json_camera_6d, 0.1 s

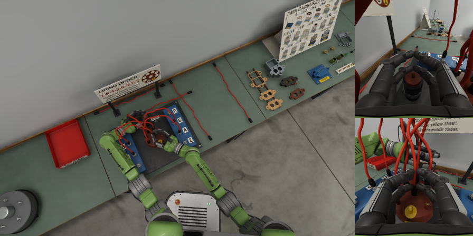R -134 97 1231, -85 -43 30, 51 -81 29, 1, tips 19 -5 146, 18 12 149, -18 11 146, -18 -10 145. L -197 -19 1269, 73 -56 40, 67 71 -23, 0, tips 18 6 147, 18 -7 147, -18 -8 147, -18 5 147. Base. Camera 1354, 3 -32 -95
{"right": {"position": [-0.134, 0.097, 1.231], "rotation": [-0.118, -0.399, -0.909, 0.506, -0.812, 0.291], "gripper": 0.001, "thumb": [0.019, -0.005, 0.146], "index": [0.018, 0.012, 0.149], "middle": [-0.018, 0.011, 0.146], "ring": [-0.018, -0.010, 0.145]}, "left": {"position": [-0.197, -0.019, 1.269], "rotation": [0.154, -0.429, -0.890, 0.669, 0.708, -0.226], "gripper": 0.000, "thumb": [0.018, 0.006, 0.147], "index": [0.018, -0.007, 0.147], "middle": [-0.018, -0.008, 0.147], "ring": [-0.018, 0.005, 0.147]}, "base": [0.000, 0.000, 0.000]}

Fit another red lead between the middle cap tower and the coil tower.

{"right": {"position": [-0.133, 0.100, 1.238], "rotation": [-0.124, -0.403, -0.907, 0.506, -0.812, 0.292], "gripper": 0.000, "thumb": [0.018, 0.030, 0.120], "index": [0.018, -0.042, 0.101], "middle": [-0.018, -0.037, 0.106], "ring": [-0.018, 0.034, 0.108]}, "left": {"position": [-0.196, -0.014, 1.280], "rotation": [0.154, -0.429, -0.890, 0.669, 0.708, -0.226], "gripper": 0.000, "thumb": [0.018, 0.003, 0.145], "index": [0.018, 0.000, 0.144], "middle": [-0.018, -0.003, 0.145], "ring": [-0.018, -0.001, 0.145]}, "base": [0.000, 0.000, 0.000]}
